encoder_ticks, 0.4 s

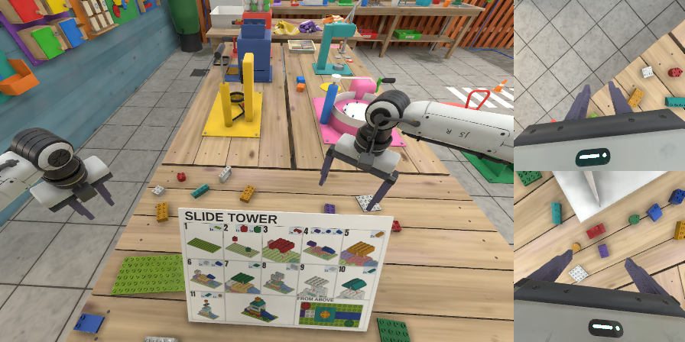R joints 85 47 -94 91 -94 83 -95, 500 -259 149, 0 0 -100, 64 76 0, 128. L joints 34 55 -33 101 47 -99 -102, 480 428 127, 16 23 -96, 80 -60 -1, 44. Torso joints 386. Base. Head -1 47. Camera 150 -2 615, 68 -2 -73, -2 -100 0
3010,2582,982,3089,976,2987,968,128,2434,2678,1676,3198,2579,927,887,44,386,0,0,2048,2033,2580

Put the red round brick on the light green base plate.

3010,2582,982,3088,977,2987,968,128,2560,2529,1566,3040,2502,1012,691,44,386,0,0,2048,2033,2580
